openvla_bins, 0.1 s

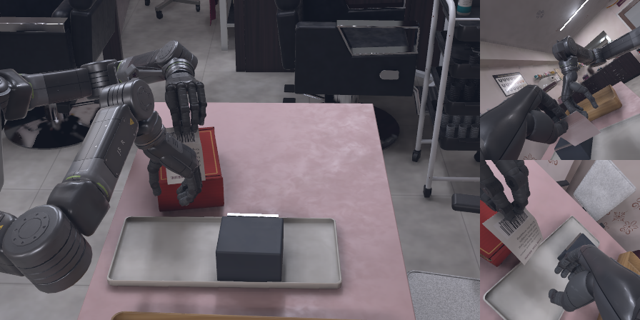R -133 57 1328, -22 79 57, 96 8 25, 29, tips 15 25 124, 21 69 126, 4 69 125, -12 70 122, -27 72 109. L -119 -62 1414, 14 96 -26, -9 27 96, 0, tips 15 -39 124, 21 -51 125, 4 -52 125, -12 -48 121, -27 -49 109. Base. Camera 908, -3 -84 -54

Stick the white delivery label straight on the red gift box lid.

128 127 130 128 128 128 78 128 128 128 128 128 128 128 128 128 128 128 128 128 128 128 126 127 130 128 126 127 0 128 128 128 128 128 128 128 128 128 128 128 128 128 128 128 128 128 128
